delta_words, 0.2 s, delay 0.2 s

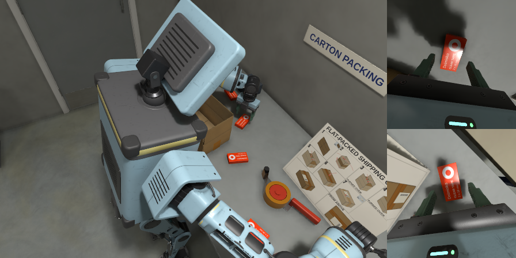R 579 1001 252, 26 96 -5, -18 0 -98, 74. L 302 1004 968, 0 100 0, 79 0 -61, 74. Base. Camera 1066, 2 76 65, 100 -2 0

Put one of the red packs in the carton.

R right 10 down 46 away 1 tipaway 0 L right 1 down 48 tipaway 0 B500500500
